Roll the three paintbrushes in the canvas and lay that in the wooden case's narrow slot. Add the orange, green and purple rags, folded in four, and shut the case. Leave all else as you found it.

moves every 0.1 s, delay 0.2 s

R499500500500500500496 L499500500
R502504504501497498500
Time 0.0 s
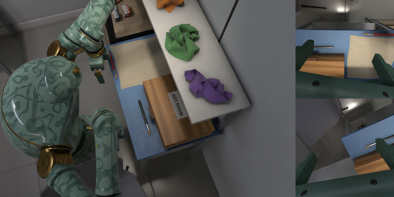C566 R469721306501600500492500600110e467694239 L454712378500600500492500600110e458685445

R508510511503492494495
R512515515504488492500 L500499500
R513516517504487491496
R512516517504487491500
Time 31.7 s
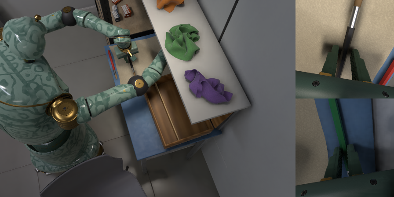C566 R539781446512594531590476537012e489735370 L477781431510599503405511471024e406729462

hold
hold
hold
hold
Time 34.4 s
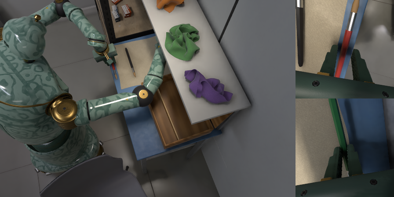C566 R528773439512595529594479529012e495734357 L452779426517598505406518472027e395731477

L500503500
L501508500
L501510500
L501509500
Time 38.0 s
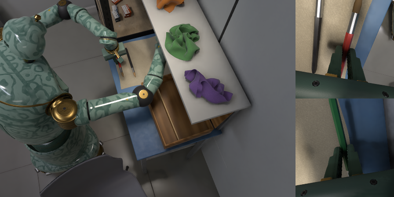C566 R528773439512595529594479529012e495734357 L462778427510599503405511471012e401728470

L518505500
L511505500
L505505499
L501506500
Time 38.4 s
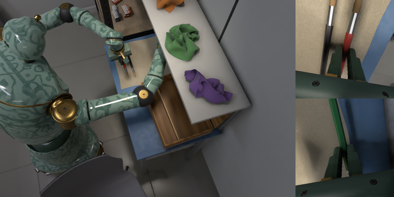C566 R528773439512595529594479529012e495734357 L469780427510599503405510471012e404728465

L500506500500500500510
L499504499500500500505
L499501499
L499499499500500500504
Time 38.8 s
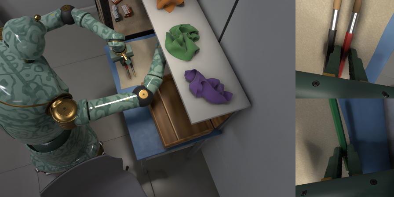C566 R528773439512595529594479529012e495734357 L471782427510599503405511471022e405730464

hold
hold
L499498500
L498494500e499501501
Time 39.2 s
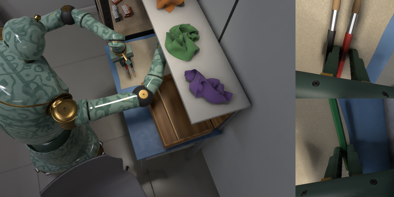C566 R528773439512595529594479529012e495734357 L471783426510599503405511471021e405730464

L497490499
L497488499
L498488499
hold
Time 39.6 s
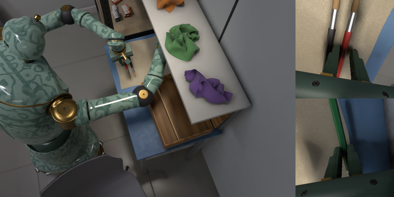C566 R528773439512595529594479529012e494734357 L470780426510599503405511471021e405730465

hold
L499499500
hold
R498499499 L498498500500501500505
R492499498 L491496503501505499500
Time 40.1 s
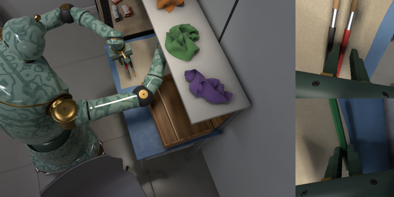C566 R528773439512595529594479529012e494734357 L470778426510599503405510471021e405728465

R486499497 L483494507502509498506
R482499497e501508492 L478493510503512497500
R480499497e501507493 L477493510503512498505
R478500496500500501500 L478493509502512498500
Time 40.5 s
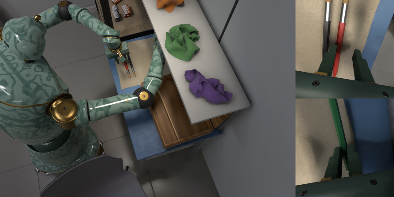C566 R524773438512595529593479529012e495734355 L465776428513599504403513479031e402727469

R475500495500500502500 L478493509502511498500
R473501495499500503500 L476494510502507499500
R473501495 L475495510
R473500494499500503500 L475496509
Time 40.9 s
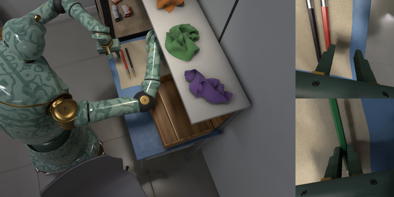C566 R515773437511595529594480529012e495737352 L456773433517598505402517496036e395725478

R473500494 L476497508
R473500494499500503500 L484498505
R472501495
R471504494
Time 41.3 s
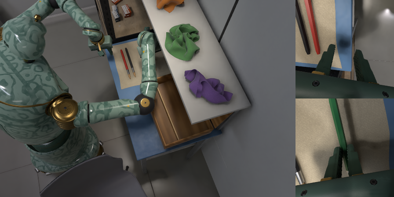C566 R503774435508596528594484529012e496738349 L446772437517598505402517497036e387724484

R470507494500500501500
R468508493
R470507494
R481505496
